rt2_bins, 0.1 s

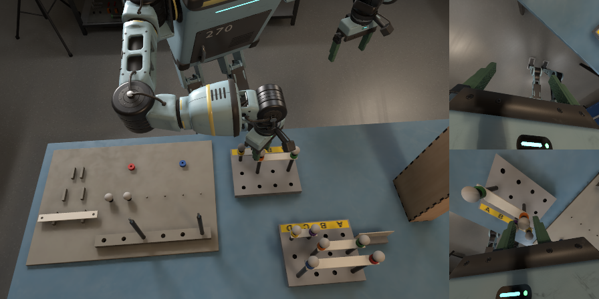R 503 -105 154, 0 0 -100, 40 -92 -1, 36. L 332 300 229, 0 0 -100, 0 -100 0, 110. Base. Camera 881 -406 923, -47 23 -85, 44 90 0

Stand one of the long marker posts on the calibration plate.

0 130 123 140 128 128 128 181 128 128 128 128 128 128 0 128 128 128
